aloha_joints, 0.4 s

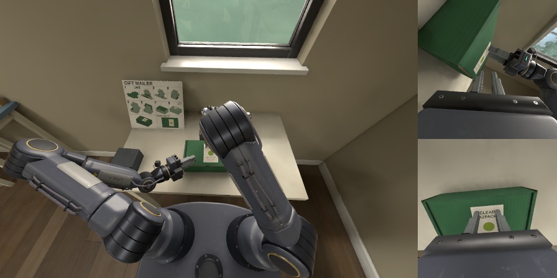R joints -55 64 -43 87 26 51 7, 476 22 99, 0 0 -100, 5 -100 0, 36. L joints 59 55 27 142 107 42 -107, 366 104 127, 62 -76 -22, 37 3 93, 17. Torso joints 525. Base. Head 3 54. Camera 46 7 749, 58 3 -81, 6 -100 0
[1.031, 0.956, 0.476, 2.470, 1.871, 0.738, -1.872, 0.16, -0.956, 1.115, -0.748, 1.525, 0.458, 0.884, 0.116, 0.33, 0.525, 0.000, 0.000, 0.000, 0.061, 0.943]

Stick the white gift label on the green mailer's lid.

[1.231, 0.627, 0.462, 2.330, 1.274, 0.857, -1.177, 0.76, -0.990, 1.092, -0.736, 1.619, 0.464, 0.822, 0.117, 0.33, 0.525, 0.000, 0.000, 0.000, 0.060, 0.943]
